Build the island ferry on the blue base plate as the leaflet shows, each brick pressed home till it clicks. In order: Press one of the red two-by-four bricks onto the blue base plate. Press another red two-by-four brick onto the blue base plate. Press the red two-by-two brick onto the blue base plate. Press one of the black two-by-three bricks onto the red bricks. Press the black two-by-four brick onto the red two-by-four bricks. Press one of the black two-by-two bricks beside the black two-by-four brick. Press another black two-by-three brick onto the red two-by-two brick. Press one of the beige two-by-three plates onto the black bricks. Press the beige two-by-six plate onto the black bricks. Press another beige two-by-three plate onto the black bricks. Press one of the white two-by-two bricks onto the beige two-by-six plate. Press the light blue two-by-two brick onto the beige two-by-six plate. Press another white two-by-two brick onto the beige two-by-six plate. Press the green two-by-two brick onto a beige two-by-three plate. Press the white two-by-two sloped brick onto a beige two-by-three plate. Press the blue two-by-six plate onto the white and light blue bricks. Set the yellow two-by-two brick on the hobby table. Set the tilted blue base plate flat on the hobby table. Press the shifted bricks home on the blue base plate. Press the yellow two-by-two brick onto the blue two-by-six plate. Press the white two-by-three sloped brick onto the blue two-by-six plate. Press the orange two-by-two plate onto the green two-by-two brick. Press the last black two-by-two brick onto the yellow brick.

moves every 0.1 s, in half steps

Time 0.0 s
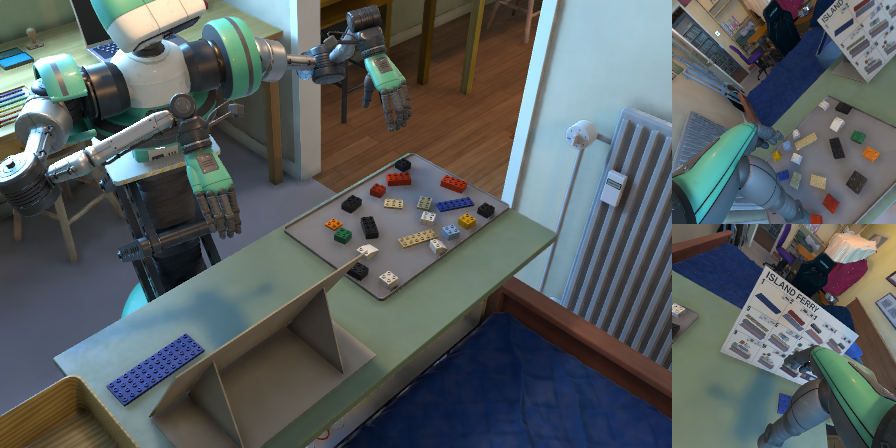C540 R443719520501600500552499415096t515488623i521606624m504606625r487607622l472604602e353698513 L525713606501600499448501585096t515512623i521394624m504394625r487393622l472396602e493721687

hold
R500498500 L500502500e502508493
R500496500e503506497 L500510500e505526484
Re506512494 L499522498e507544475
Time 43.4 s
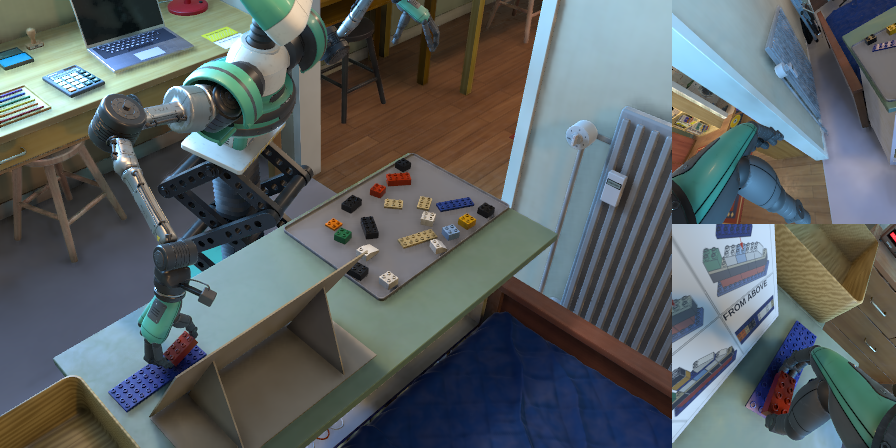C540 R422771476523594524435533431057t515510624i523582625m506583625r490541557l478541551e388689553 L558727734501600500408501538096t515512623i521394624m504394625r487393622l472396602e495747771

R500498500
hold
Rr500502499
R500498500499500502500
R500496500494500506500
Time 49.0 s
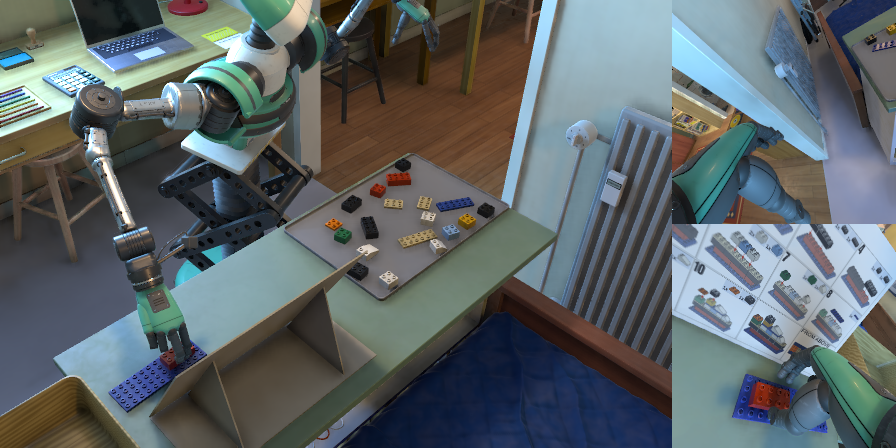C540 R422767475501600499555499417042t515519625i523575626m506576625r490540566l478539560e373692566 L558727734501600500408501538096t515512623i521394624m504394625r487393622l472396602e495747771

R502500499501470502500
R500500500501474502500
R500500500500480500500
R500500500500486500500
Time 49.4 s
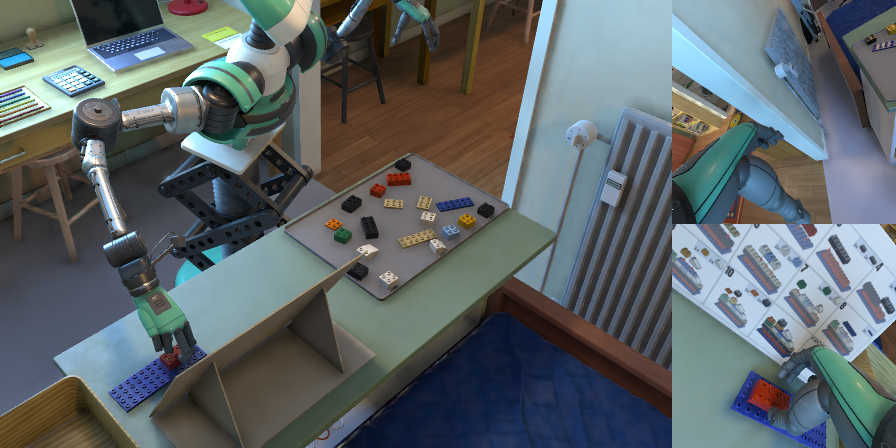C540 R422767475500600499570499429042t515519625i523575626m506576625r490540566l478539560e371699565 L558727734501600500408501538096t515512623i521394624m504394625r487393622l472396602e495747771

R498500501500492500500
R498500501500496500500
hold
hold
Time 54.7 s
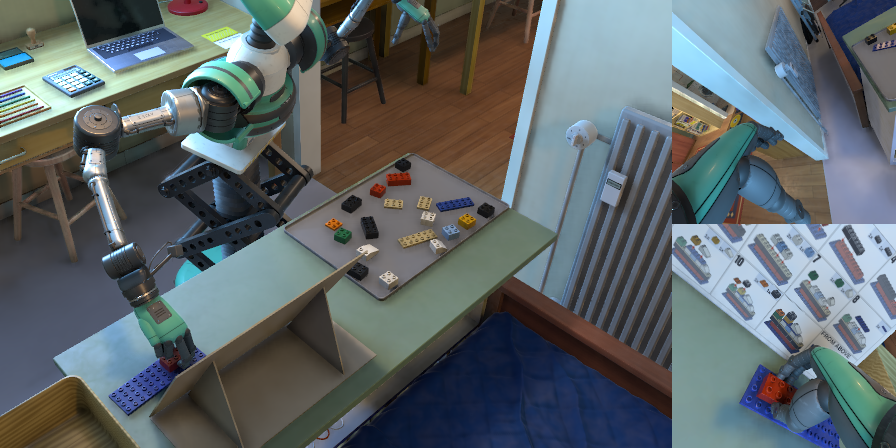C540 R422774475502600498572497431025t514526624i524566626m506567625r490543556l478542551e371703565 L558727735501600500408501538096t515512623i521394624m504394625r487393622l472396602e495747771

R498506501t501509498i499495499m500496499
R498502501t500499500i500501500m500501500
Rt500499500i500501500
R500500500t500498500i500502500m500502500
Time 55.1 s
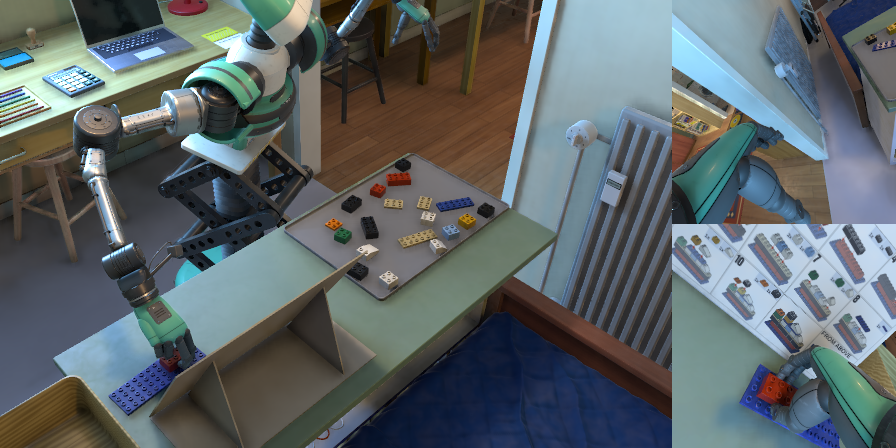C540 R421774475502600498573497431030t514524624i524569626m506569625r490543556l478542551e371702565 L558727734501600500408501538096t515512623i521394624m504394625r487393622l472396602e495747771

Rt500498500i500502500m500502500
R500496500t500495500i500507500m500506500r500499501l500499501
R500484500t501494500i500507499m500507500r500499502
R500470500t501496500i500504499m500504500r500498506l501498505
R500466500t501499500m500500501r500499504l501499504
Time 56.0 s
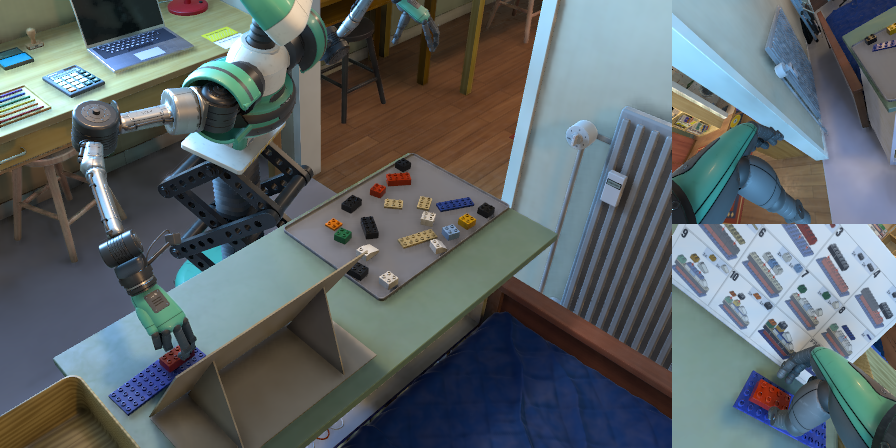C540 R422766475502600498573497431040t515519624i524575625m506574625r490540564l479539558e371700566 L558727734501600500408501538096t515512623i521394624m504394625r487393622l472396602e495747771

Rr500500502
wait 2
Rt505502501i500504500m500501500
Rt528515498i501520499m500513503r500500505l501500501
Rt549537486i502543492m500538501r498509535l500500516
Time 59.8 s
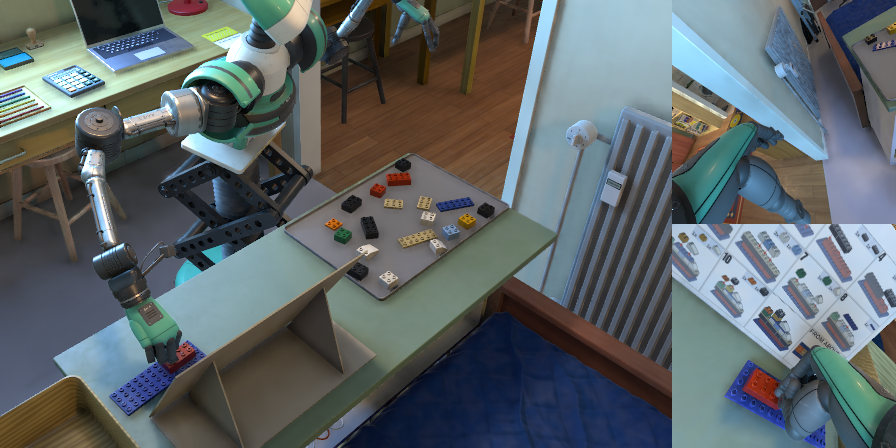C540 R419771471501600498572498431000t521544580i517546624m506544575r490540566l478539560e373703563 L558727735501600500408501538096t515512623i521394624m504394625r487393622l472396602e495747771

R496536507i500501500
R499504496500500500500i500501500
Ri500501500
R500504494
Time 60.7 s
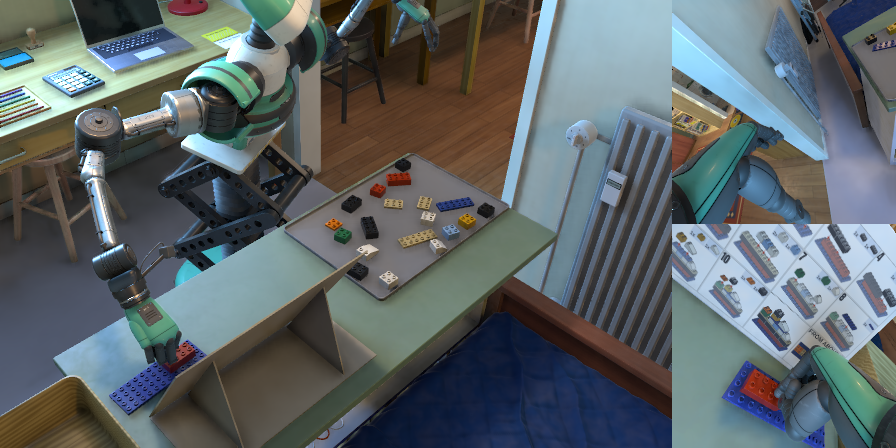C540 R419771471502600497572497431000t521544580i518545624m506544575r490540566l478539560e372703563 L558727734501600500408501538096t515512623i521394624m504394625r487393622l472396602e495747771

R500500500i499505502
R500496500
R500492500i499505502
R500478500 L500500500
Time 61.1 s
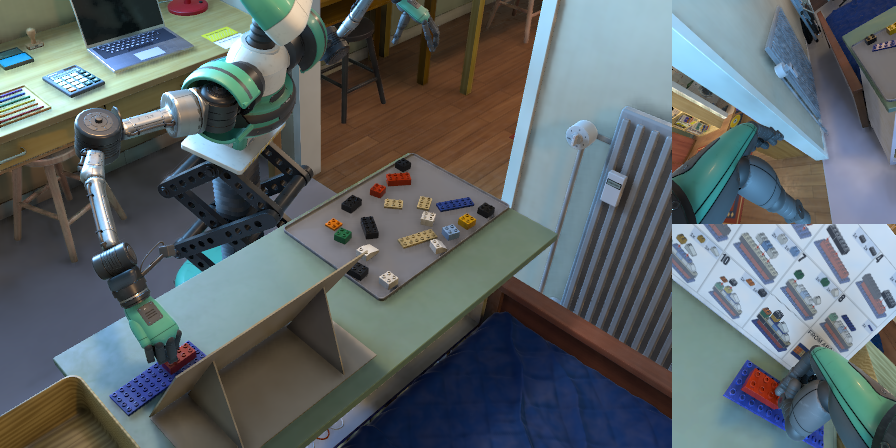C540 R419769471501600498572497431000t521544580i517549625m506544575r490540566l478539560e372703563 L558727734501600500408501538096t515512623i521394624m504394625r487393622l472396602e495747771

R500464500i500501500
R498460501i500498499
R498466501
R500480500i500498499
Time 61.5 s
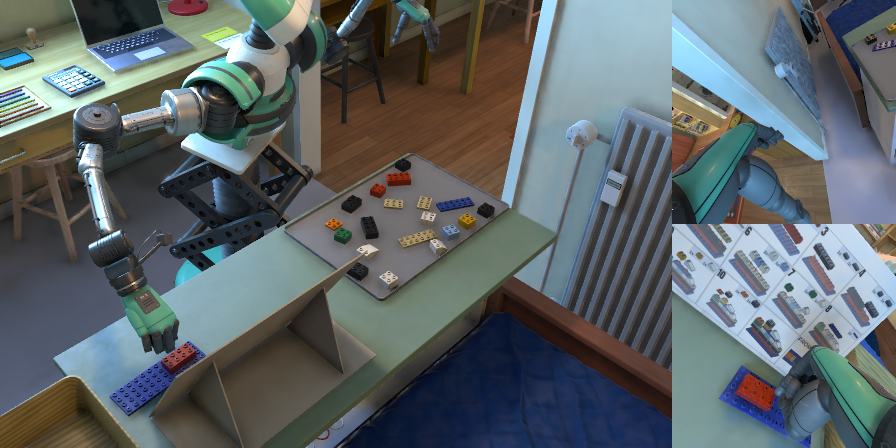C540 R418762471501600497572497431000t521544580i517548624m506544575r490540566l478539560e372701565 L558727734501600500408501538096t515512623i521394624m504394625r487393622l472396602e495747771

R501492498i500498499
Ri500498500
R500500500
Ri500499500
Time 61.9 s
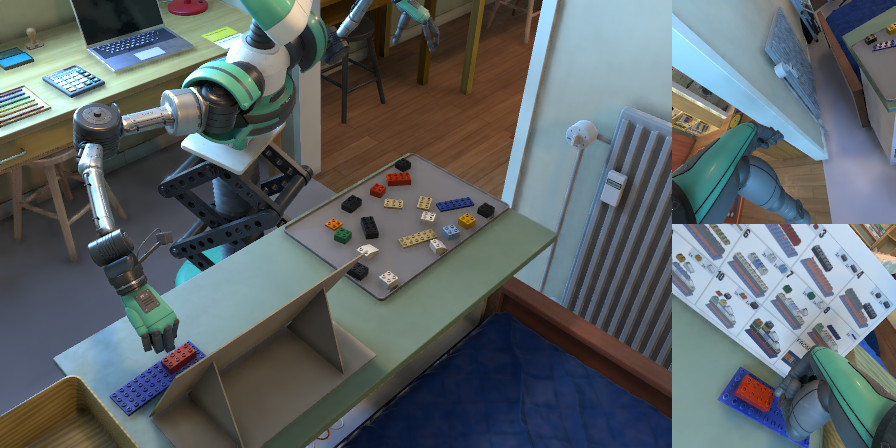C540 R419761470501600497572497431000t521544580i517546624m506544575r490540566l478539560e372701564 L558727734501600500408501538096t515512623i521394624m504394625r487393622l472396602e495747771

Rt500500506i499506502m500500503
Rt498493527i500521505m499501518
Rt496470542i500540504m498519540
Rt495452536i505548499m499550545
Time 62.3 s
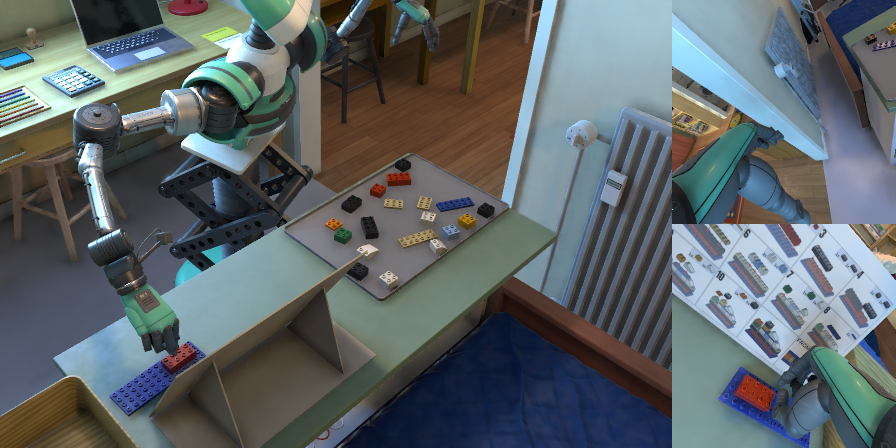C540 R418762471501600497572497431016t518530615i517573629m505550604r490540566l478539560e372701564 L558727734501600500408501538096t515512623i521394624m504394625r487393622l472396602e495747771

Rt496451518i505539496m501560532l501500500
Rt498471503i506524496m502545512
Rt499487499i504512497m501521501
Rt500495498i502506498
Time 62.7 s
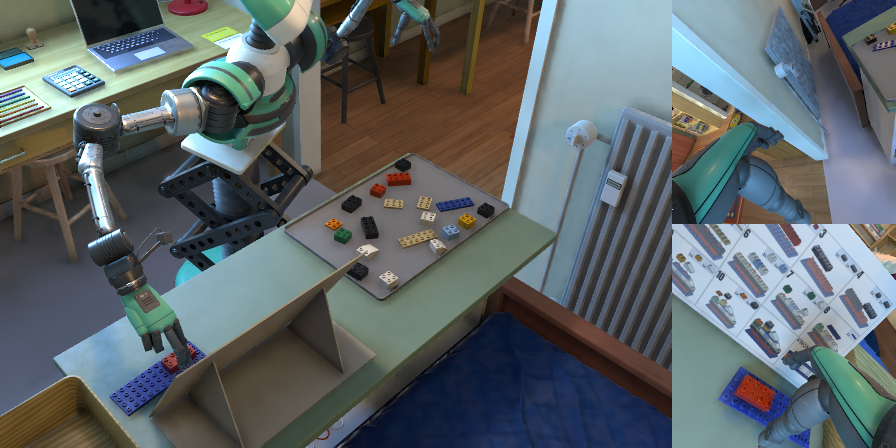C540 R418762471501600497572497431096t515490624i524604625m506605626r490540566l479539560e372701564 L558727734501600500408501538096t515512623i521394624m504394625r487393622l472396602e495747771

Rt500497499
R501500502t500504501i500498500m500499499
R510500514t500511502i500492501m500493500
R521500529t500514501i500489500m500489500
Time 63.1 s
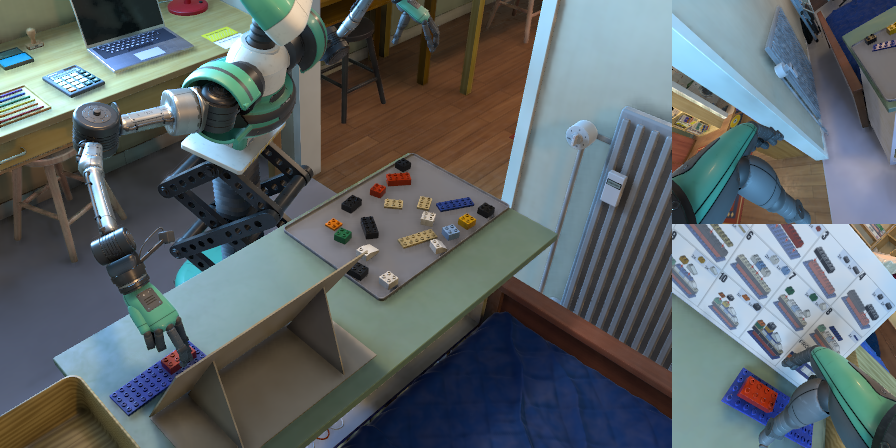C540 R420762472501600497572497431090t515494624i523597627m506602625r490540566l479539560e371700565 L558727734501600500408501538096t515512623i521394624m504394625r487393622l472396602e495747771

R537500547m500488500
R549500564500498500500m500488500
R559500578502490499500i500495499m500488500
R566500586502482499500t500501498i500489500m500488500
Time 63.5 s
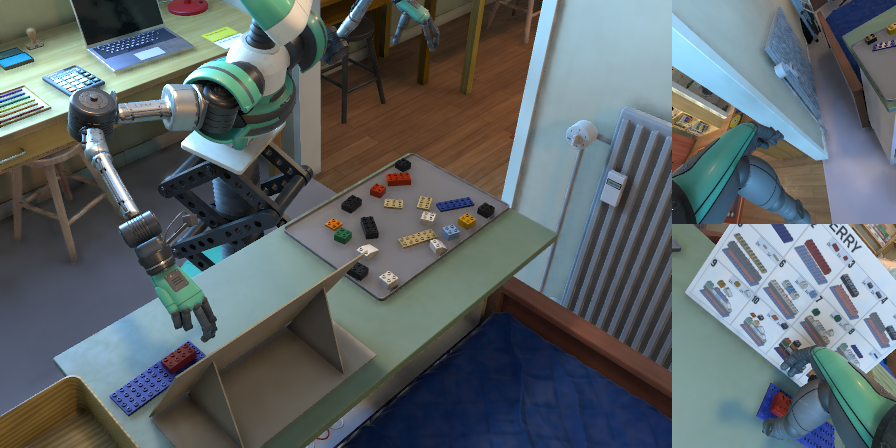C540 R431762487501600498576498435069t515504625i523589625m506586625r490540566l479539560e369695571 L558727734501600500408501538096t515512623i521394624m504394625r487393622l472396602e495747771

R566500585502474499500t500507499i500488500m500488500
R560500580502466499500t500511500i500488500m500495500
R555500571502462499500t500512500i500495500m500495500
R552500566502462499500t500505500i500495500m500497500
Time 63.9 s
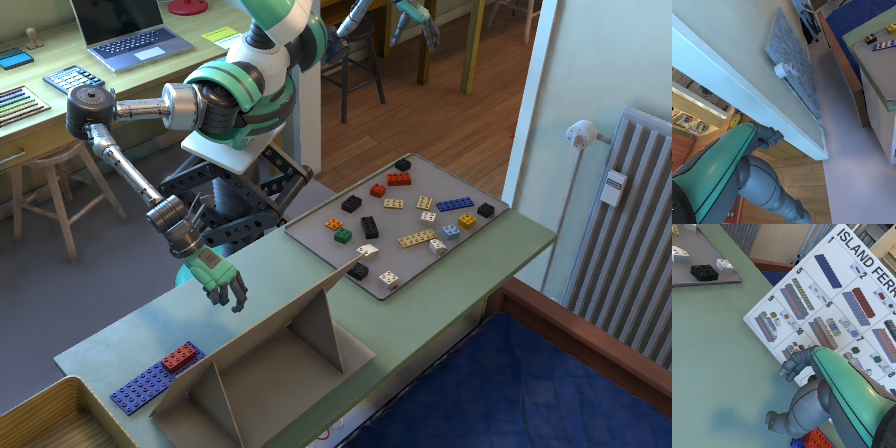C540 R444762504501600498589498455048t515515624i523577625m506577625r490540566l479539560e367695574 L558727734501600500408501538096t515512623i521394624m504394625r487393622l472396602e495747771

R551500564502462499500t500506500m500494499r500500499l500500499
R552502566502462499500t499500500i500498500m500498500r500500499
R551500564500462500500t500501500i500499500m500499500
R549500564502462499500t501513498i500493499m500494499r500500499l501500499
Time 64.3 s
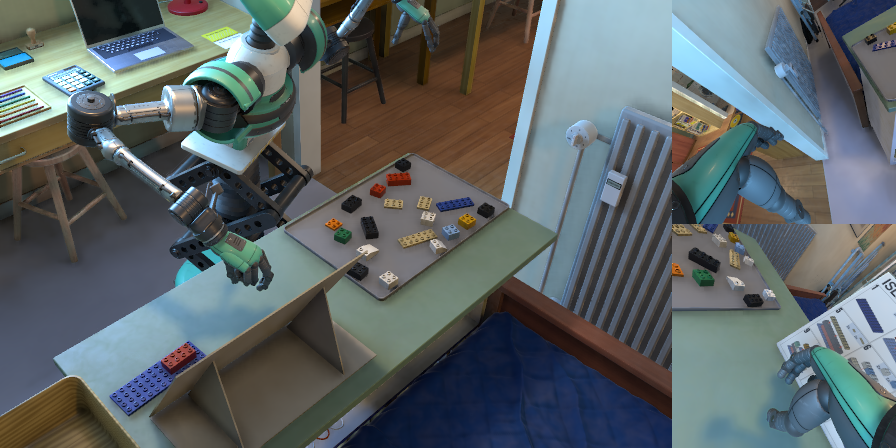C540 R455762518501600498598498482043t515517624i523575625m506574625r490540565l478539559e367697572 L558727734501600500408501538096t515512623i521394624m504394625r487393622l472396602e495747771

R549500564502462499500t500501500i501500500m500501500r500500501l500500501
R551502564502462499500t500501500i500501500r500500501
R551502564502462499500t499495501l500500501
R549500564502462499500
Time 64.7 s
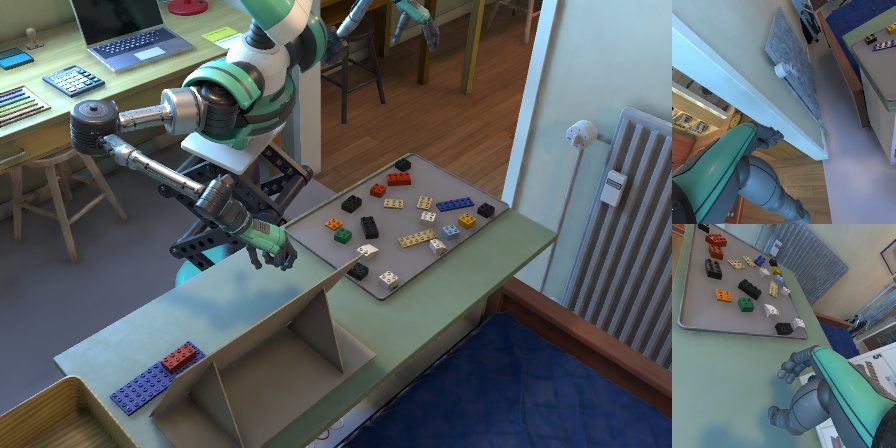C540 R466762532502600500599498511040t515519624i523574625m506575625r490540566l478539560e370700568 L558727734501600500408501538096t515512623i521394624m504394625r487393622l472396602e495747771

R549500564500462500500
R549500564500462500500
R551500564500462500500
R551500564502462499500
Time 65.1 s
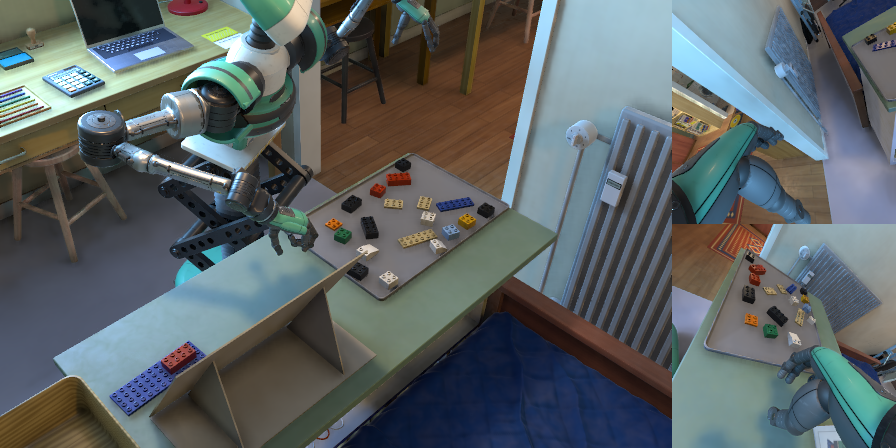C540 R477763546501600500592499538041t515519625i523574625m506575625r490540566l478539560e376702560 L558727734501600500408501538096t515512623i521394624m504394625r487393622l472396602e495747771

R549500564502462499500
R549502564500462500500
R549502564500462500500
R551500564500462500500
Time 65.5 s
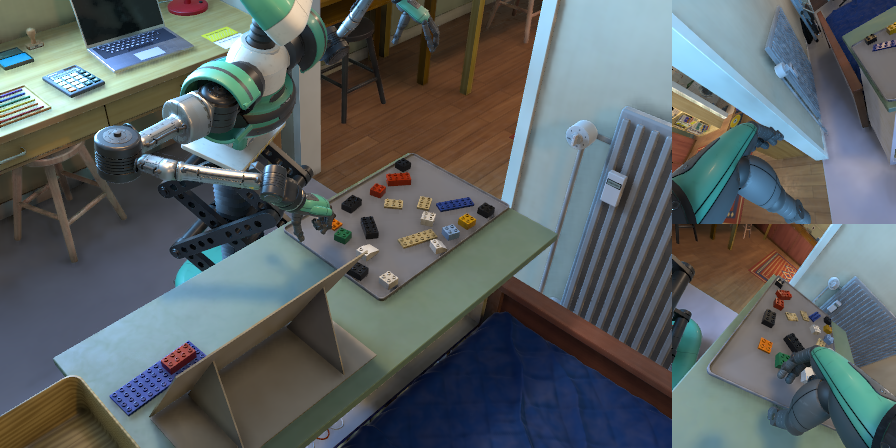C540 R488763560501600500577499563041t515519625i523574625m506575625r490540566l478539560e386705550 L558727734501600500408501538096t515512623i521394624m504394625r487393622l472396602e495747771

R551500564500462500500
R549500564502462499500
R549500564502462499500
R549500564500464500500
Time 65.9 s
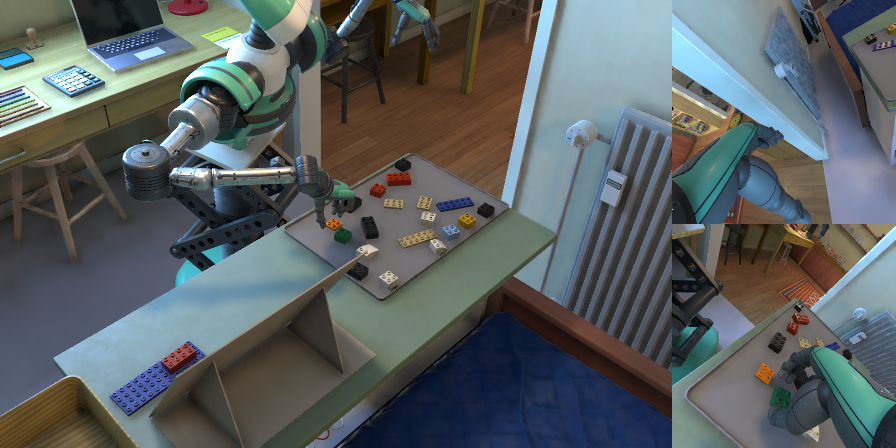C540 R498763573500600501556499583041t515519625i523574625m506575625r490540566l478539560e403710541 L558727734501600500408501538096t515512623i521394624m504394625r487393622l472396602e495747771

R551500564500464500500
R549500564500462500500
R549500564500462500500e601520488
R551500564500462500500
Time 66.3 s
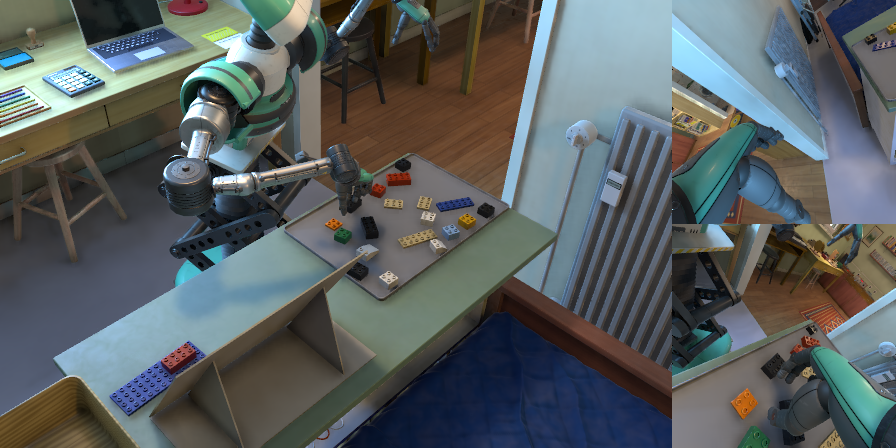C540 R509763587500600500531500595041t515519625i523574625m506575625r490540566l478539560e424716537 L558727734501600500408501538096t515512623i521394624m504394625r487393622l472396602e495747771

R551500564500462500500
R549502564500462500500
R553500570499462498500
R558500574499464498500e610510531
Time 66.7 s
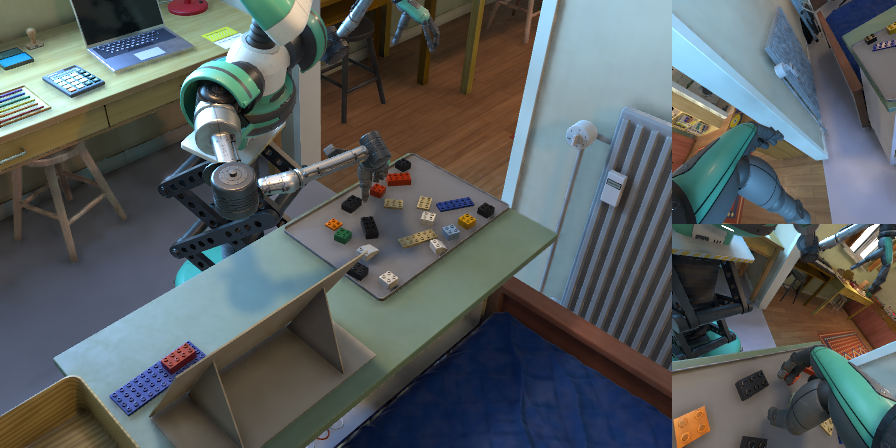C540 R521763602500600500503500600041t515519625i523574625m506575625r490540566l478539560e447720539 L558727734501600500408501538096t515512623i521394624m504394625r487393622l472396602e495747771

R563500581500470500500e612508543
R564502585500476500500e606506551
R563500583501486498500e592504555
R559500576e575502552
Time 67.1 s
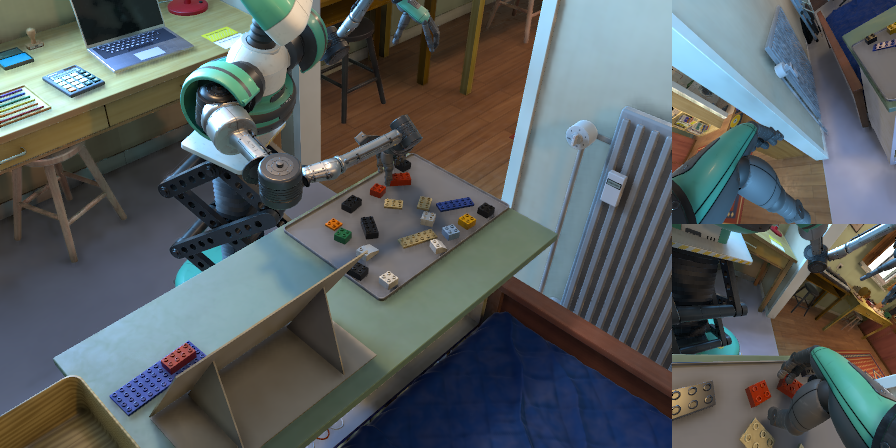C540 R535764620499600500487500599041t515519625i523574625m506575625r490540566l478539560e470721550 L558727734501600500408501538096t515512623i521394624m504394625r487393622l472396602e495747771

R548500563e558500547
R539500551500500500500
R528500535
R518500524
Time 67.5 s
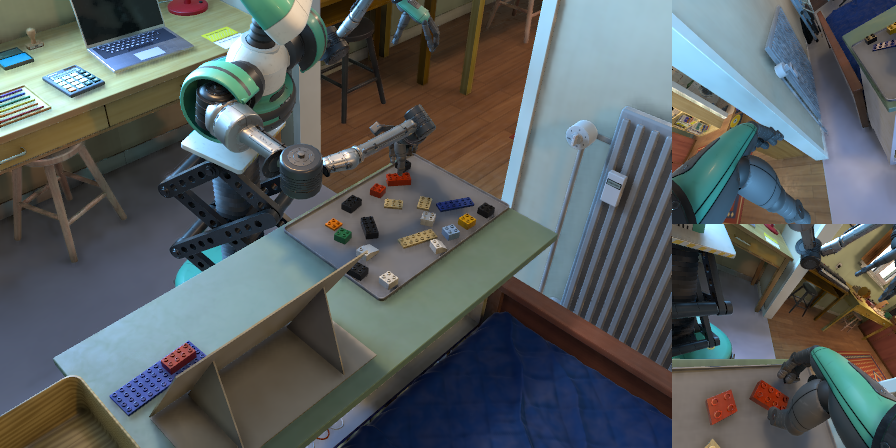C540 R542764630499600500487500599041t515519625i523574625m506575625r490540566l478539560e481721559 L558727734501600500408501538096t515512623i521394624m504394625r487393622l472396602e495747771

R508500512
hold
hold
hold
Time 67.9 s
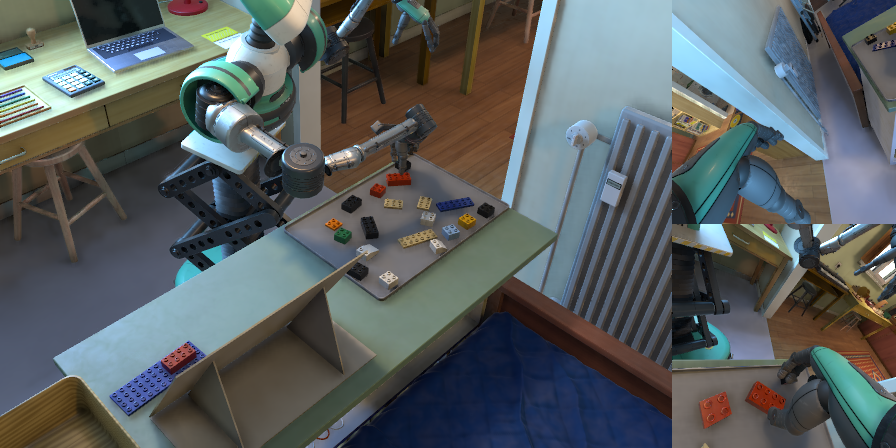C540 R543764631499600500487500599041t515519625i523574625m506575625r490540566l478539560e482721560 L558727734501600500408501538096t515512623i521394624m504394625r487393622l472396602e495747771

hold
R499512498
R499526496
R497534497
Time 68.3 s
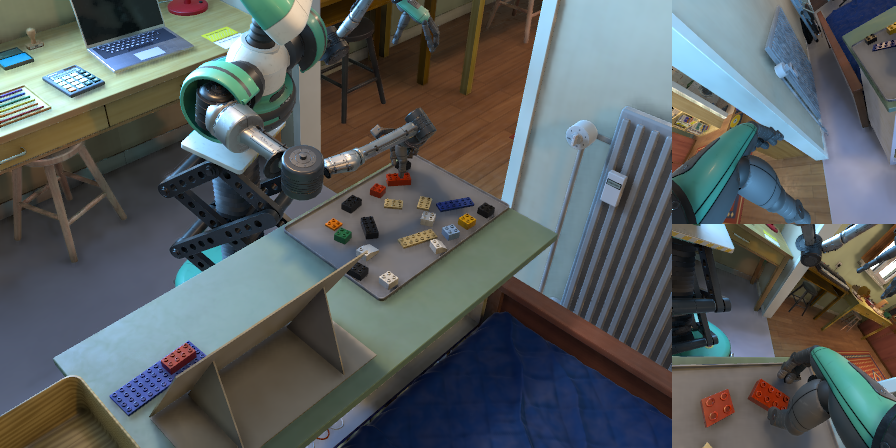C540 R543767630499600500487500599041t515519625i523574625m506575625r490540566l478539560e481723560 L558727734501600500408501538096t515512623i521394624m504394625r487393622l472396602e495747771

R498534499499500498500
R498528501
R500518500t500505500i500498500m500497500
R500510500t500507500i500495500m500495500
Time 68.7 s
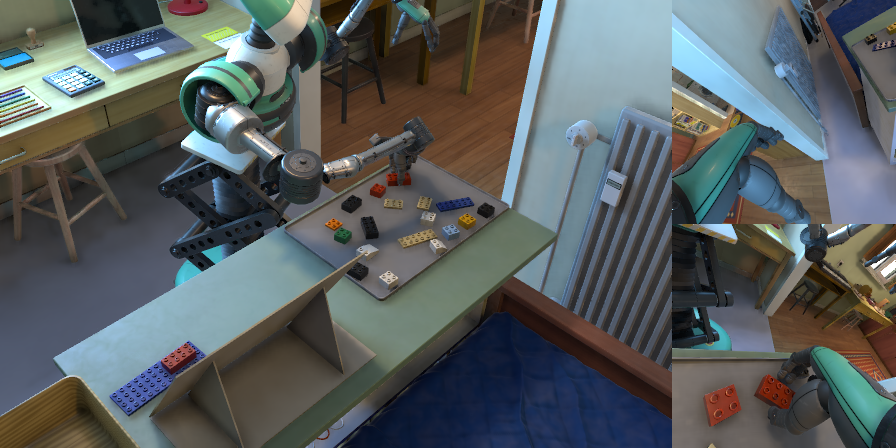C540 R543773630500600500487500599038t515521625i523573625m506574625r490540566l478539560e481726560 L558727734501600500408501538096t515512623i521394624m504394625r487393622l472396602e495747771

hold
Rt500505500i500495500m500495500
Rt500505500i500495500m500495500
Rt500500499i501500500
Rt501508498i500497499m500498499r500500499
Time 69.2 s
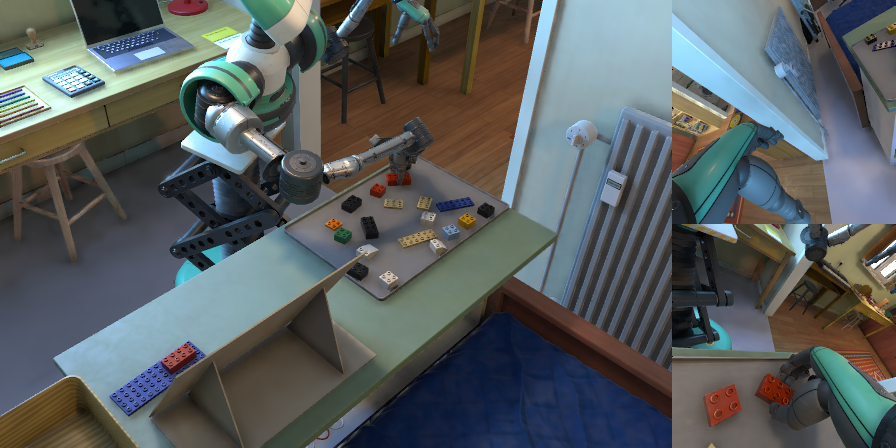C540 R543773630500600500487500599029t515524625i524569626m506568626r490540566l478539560e481726560 L558727734501600500408501538096t515512623i521394624m504394625r487393622l472396602e495747771

Rt502521494i499492498m500493497r500500497l500500497
Rt503533488i498485495m500487494l501500497
R500496500t503533487i498484495m500485493r500500497
R500482500i498482494m499483493r500500497l501501497e501488498
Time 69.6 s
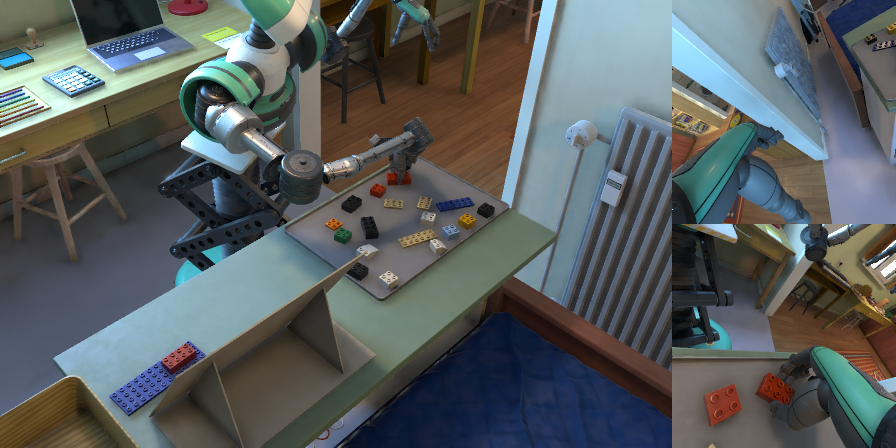C540 R543773630500600500487500599026t515528624i524568625m506568625r490540563l479539557e481726560 L558727734501600500408501538096t515512623i521394624m504394625r487393622l472396602e495747771

R497466497i498483495e500480494
R484452482m499484494r500500497e486478481
R469446461r500500497l500500498e469478466
R452458437500506500500e444484448
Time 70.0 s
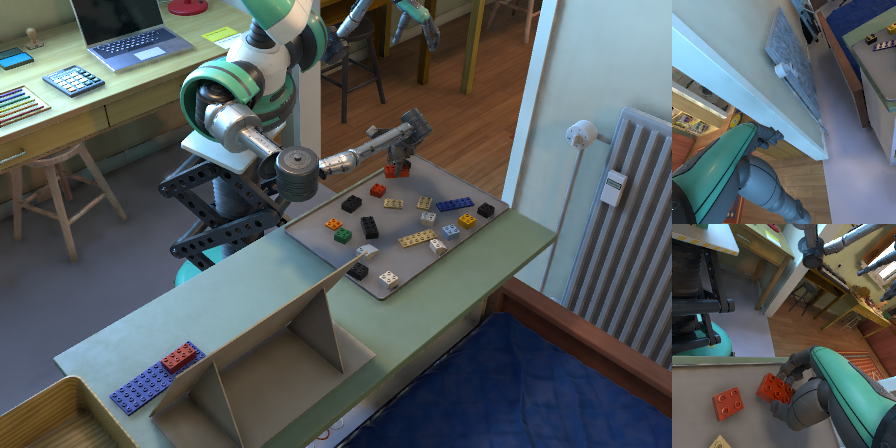C540 R540764626501600499487501599025t515528624i524568625m506568625r490540560l479540554e477721556 L558727734501600500408501538096t515512623i521394624m504394625r487393622l472396602e495747771

R439476423501512502500r500501497l500500498e422490438
R434488415501518502500e403492436
R434494414501526502500l500501498e393492443
R436498419501532502500e387492451
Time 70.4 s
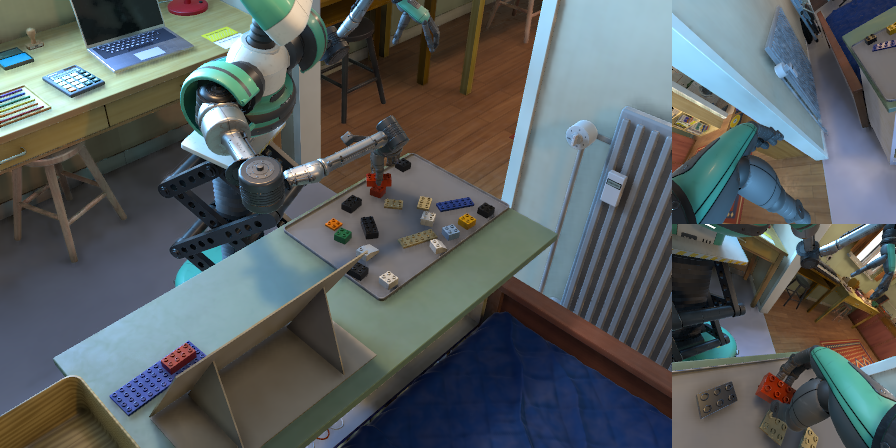C540 R526760609500600500501500600025t515528624i524568625m506568625r490541557l479540552e457719543 L558727734501600500408501538096t515512623i521394624m504394625r487393622l472396602e495747771

R439500424500536500500r500501499e384492462
R442502428501538502500e385486472
R444498427501538502500
R442498428501536502500r499501499l500501499
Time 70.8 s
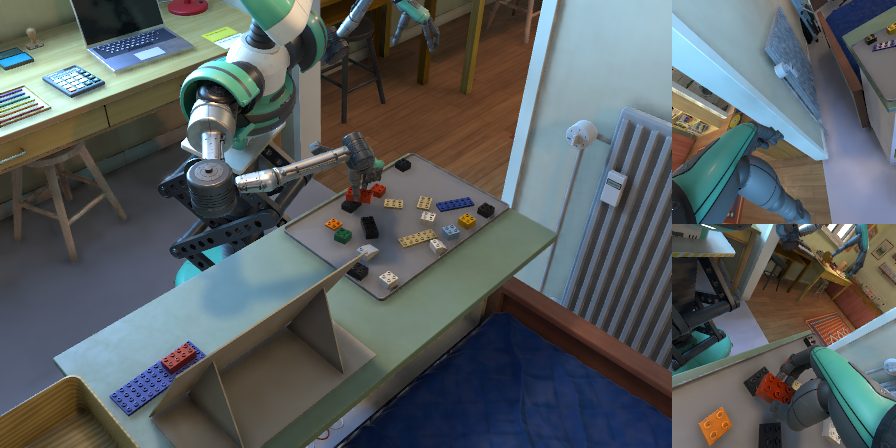C540 R513760593500600501529499596025t515528624i524568625m506568625r490542556l478541551e432716537 L558727734501600500408501538096t515512623i521394624m504394625r487393622l472396602e495747771

R442500428500536500500
R443500430498538501500
R445498429498538501500
R444500427501536502500
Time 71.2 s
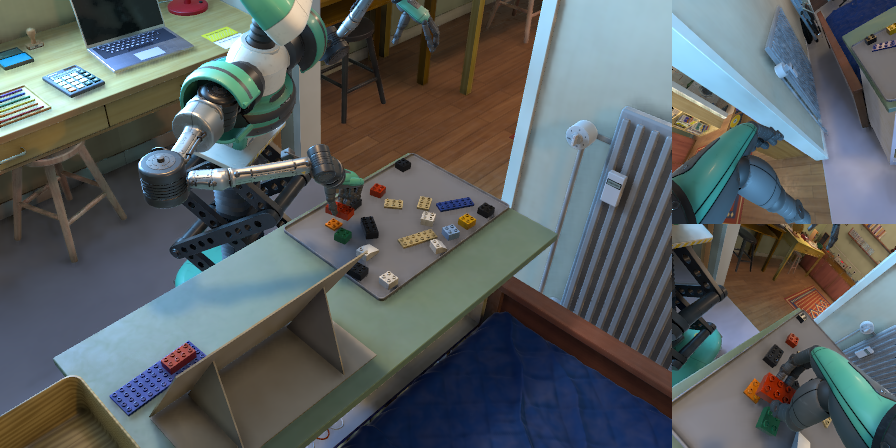C540 R501760577501600500554500584025t515528624i524568625m506568625r490542556l478542551e408711539 L558727734501600500408501538096t515512623i521394624m504394625r487393622l472396602e495747771

R442500428501536502500
R442500428500536500500
R445500429500536500500e422480545
R445500429500538500500e429486547
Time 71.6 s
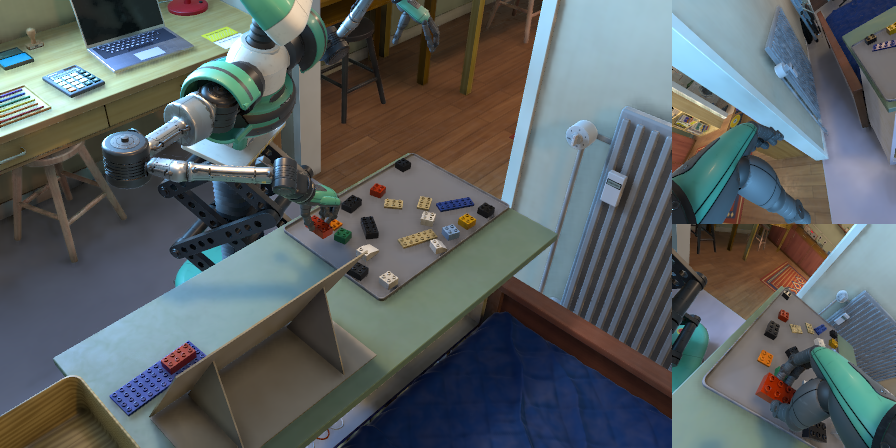C540 R489760561501600501575499566025t515528624i524568625m506568625r490542556l478542551e389706548 L558727734501600500408501538096t515512623i521394624m504394625r487393622l472396602e495747771

R444498427498538501500
R444498427498538501500
R442502428501536502500
R445500429501536502500
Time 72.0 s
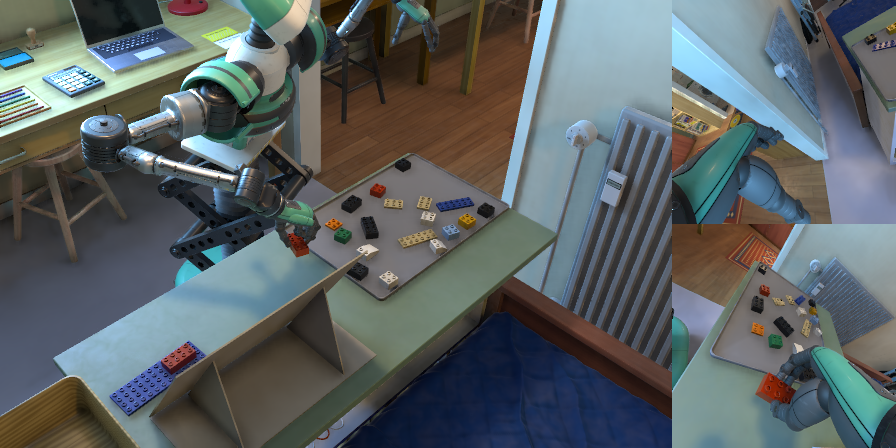C540 R476760546501600501591499543025t515528624i524568625m506568625r490542556l478542551e377703558 L558727734501600500408501538096t515512623i521394624m504394625r487393622l472396602e495747771

R444500427498538501500
R442498428498538501500
R442498428500536500500
R445500429500536500500
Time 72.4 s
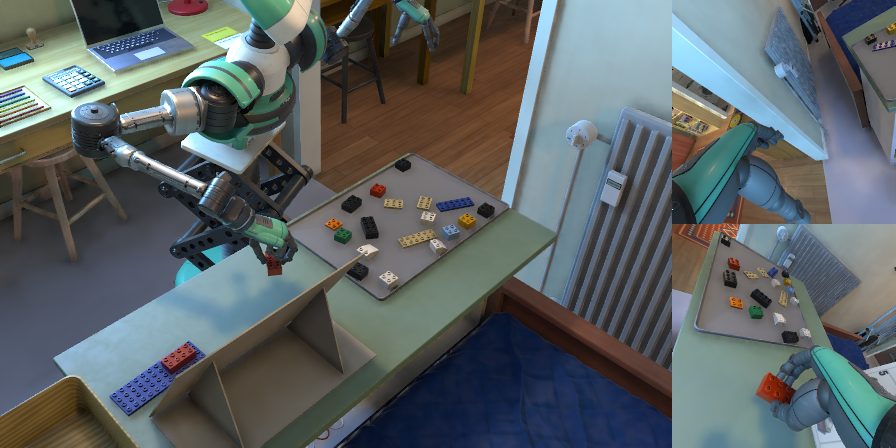C540 R464760530501600500599499516025t515528624i524568625m506568625r490542556l478542551e370700567 L558727734501600500408501538096t515512623i521394624m504394625r487393622l472396602e495747771

R445500429498538501500e483498526
R445500429498538501500
R443500430498536501500
R442500428500536500500
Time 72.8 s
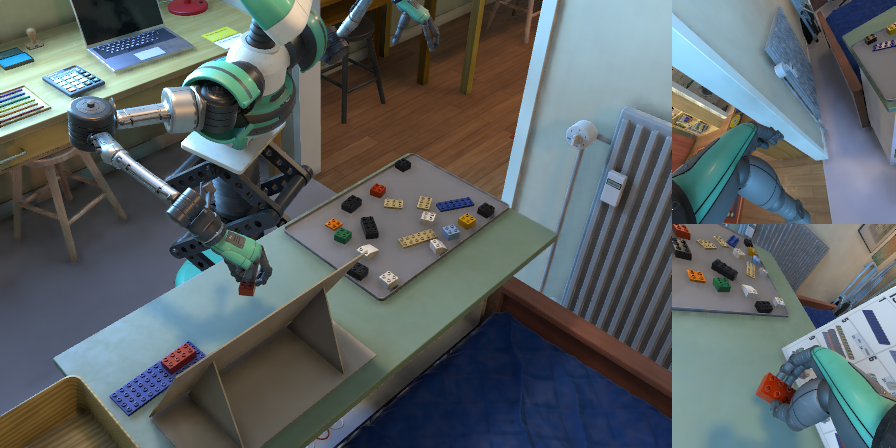C540 R452760515501600500599499488025t515528624i524568625m506568625r490542556l478542551e367700571 L558727734501600500408501538096t515512623i521394624m504394625r487393622l472396602e495747771

R442498428500538500500
R445498429499538502500
R445500429499538502500t504531488i497482495m499483493r500501500
R444500427498536501500
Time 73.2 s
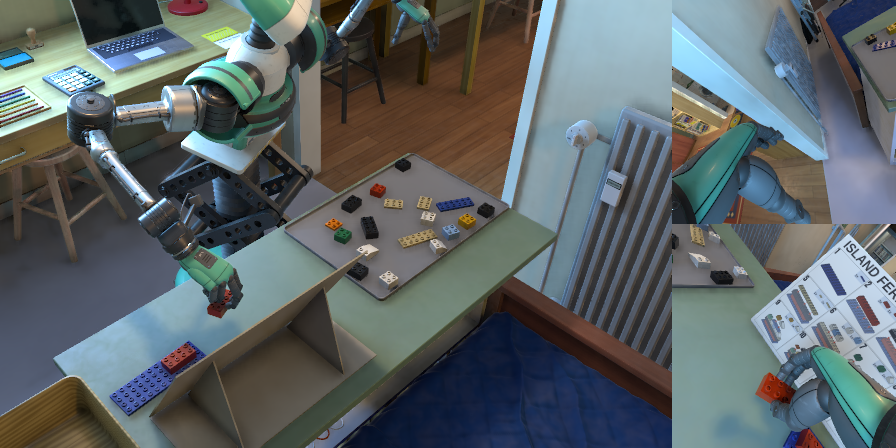C540 R439760499501600500592499460025t515528624i524568625m506568625r490542556l478542550e367698572 L558727734501600500408501538096t515512623i521394624m504394625r487393622l472396602e495747771

R441500424498536501500
R438498421498534501500
R435500417498530501500
R434502415498522501500
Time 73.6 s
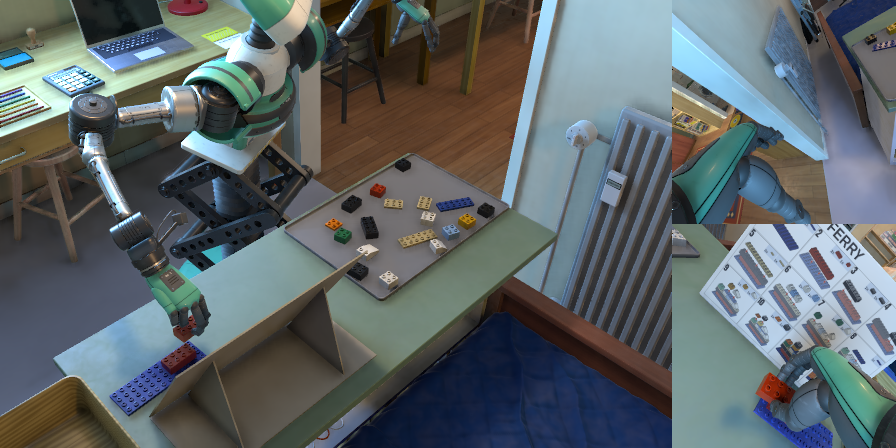C540 R426760482501600499579499439025t516528624i523568625m505568625r490543556l478542550e369698569 L558727734501600500408501538096t515512623i521394624m504394625r487393622l472396602e495747771

R434504415498514501500
R438508421500508500500
R445514431
R461524449
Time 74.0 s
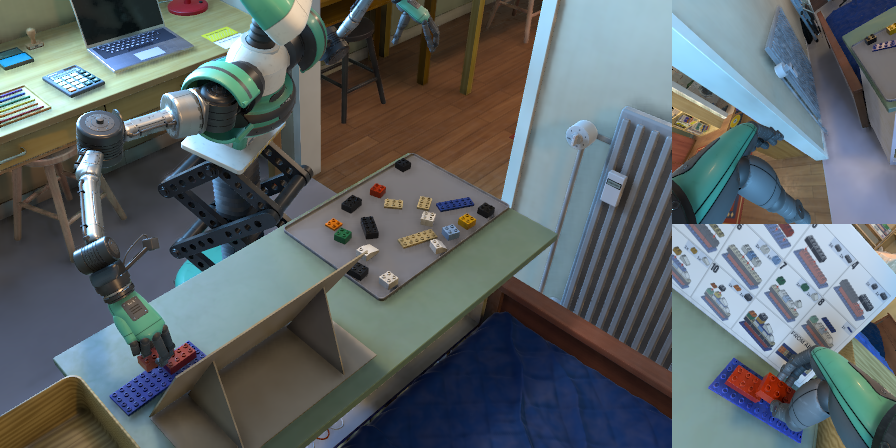C540 R413762465502600500574499433025t516528624i523568625m505568625r490543556l478542550e375704560 L558727734501600500408501538096t515512623i521394624m504394625r487393622l472396602e495747771

R475532468
R489530485
R497524497
hold
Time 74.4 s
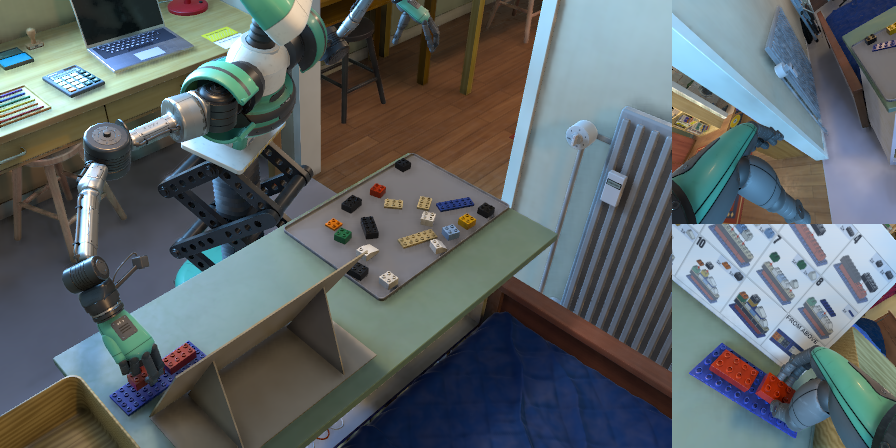C540 R409769461501600499575499433025t516528624i523568625m505568625r490543556l478542550e378708557 L558727734501600500408501538096t515512623i521394624m504394625r487393622l472396602e495747771

hold
R500500500
hold
R502502501t502531488i499482494
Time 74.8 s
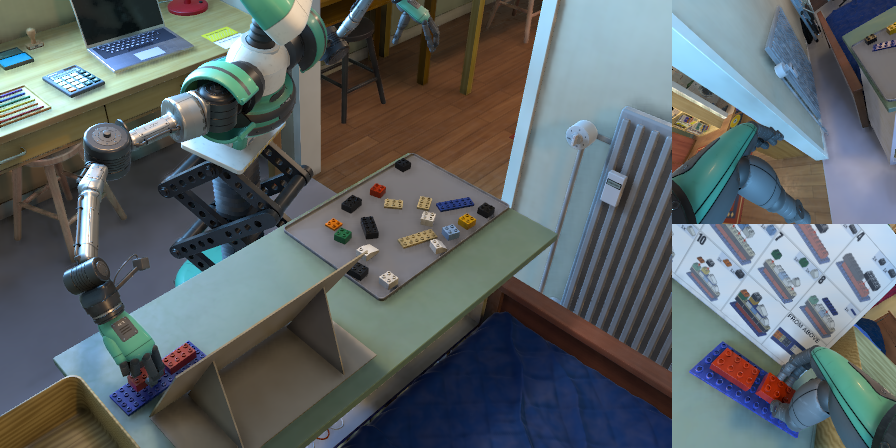C540 R409769461501600499575499433025t516528624i523568625m505568625r490543556l478542550e378708557 L558727734501600500408501538096t515512623i521394624m504394625r487393622l472396602e495747771

R508508506500498500500
R512514511499496498500
R509512510
R504508505
